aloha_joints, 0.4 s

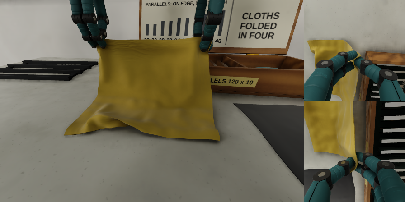R joints 124 47 -95 93 111 -78 68, 489 -53 130, -1 1 -100, 100 0 -1, 0, tips 0 -6 146, 12 5 147, -12 3 148. L joints 130 65 -108 103 -67 72 57, 487 175 132, 1 0 -100, 100 0 1, 0, tips 0 8 146, 12 -3 147, -12 -6 147. Torso joints 440. Base. Head 8 30. Camera 194 13 153, 86 12 -50, 14 -99 0
[2.273, 1.136, -1.879, 1.805, -1.162, 1.256, 0.988, 0.00, 0.000, 0.008, 0.146, 0.012, -0.003, 0.147, -0.012, -0.006, 0.147, 2.169, 0.827, -1.652, 1.632, 1.945, -1.355, 1.184, 0.00, 0.000, -0.006, 0.146, 0.012, 0.005, 0.147, -0.012, 0.003, 0.148, 0.440, 0.000, 0.000, 0.000, 0.141, 0.523]

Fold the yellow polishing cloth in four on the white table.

[2.279, 1.150, -1.880, 1.851, -1.172, 1.247, 1.020, 0.00, 0.000, -0.003, 0.141, 0.012, 0.006, 0.143, -0.012, 0.004, 0.143, 2.170, 0.842, -1.653, 1.677, 1.937, -1.344, 1.214, 0.00, 0.000, 0.005, 0.141, 0.012, -0.003, 0.144, -0.012, -0.007, 0.143, 0.440, 0.000, 0.000, 0.000, 0.141, 0.523]
